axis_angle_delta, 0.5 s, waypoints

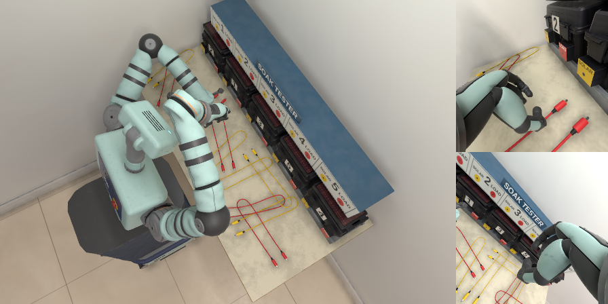R 398 -75 462, 0 0 -100, 100 0 0, 13, tips 15 22 91, 14 57 92, 5 37 62. L 530 258 65, 46 6 -89, 19 -98 3, 12, tips 14 -22 91, 14 -57 91, 5 -37 63. Base. Camera 207 -456 1265, 20 32 -93, 87 -49 2

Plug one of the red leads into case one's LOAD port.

right position: 0.0 0.0 0.0; rotation: -0.33 -0.94 -0.04 0.1; gripper: 1.3; thumb: 0.0 0.0 0.0; index: 0.1 0.0 0.0; middle: 0.0 0.0 -0.1
left position: 4.8 1.4 -6.4; rotation: 0.80 -0.44 0.42 2.4; gripper: 1.3; thumb: 0.1 0.1 0.0; index: 0.0 0.0 0.0; middle: 0.0 0.0 0.0
base: 0.0 0.0 0.0
